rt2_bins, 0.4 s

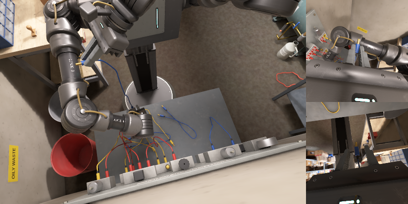R 346 -112 185, -71 -12 -70, 17 -98 0, 41. L 350 -159 680, 20 -76 -61, -97 -26 1, 10. Base. Camera 649 -33 1078, -33 4 -94, 22 97 -4

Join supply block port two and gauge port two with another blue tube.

0 128 128 128 128 128 128 252 128 128 128 128 128 128 255 128 128 128
